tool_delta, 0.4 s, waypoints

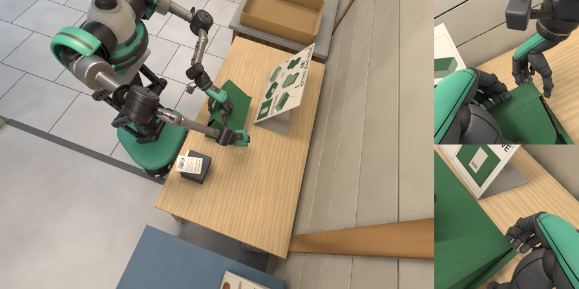R 165 966 483, -11 96 26, 97 6 22, 57, tips 15 11 125, 21 84 125, 4 82 126, -12 83 121, -27 85 109. L 83 887 572, 15 94 -32, -92 25 30, 61, tips 15 -6 124, 21 -81 125, 4 -82 126, -13 -81 122, -27 -81 110. Base. Camera 1840, 7 91 42, 100 -8 0

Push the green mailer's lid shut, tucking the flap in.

R500500501500500500498t500500500i501496501m500500500l500500500 L494514522510500502483t500489500i500502500m500502500r500499500l500503500 B500500500
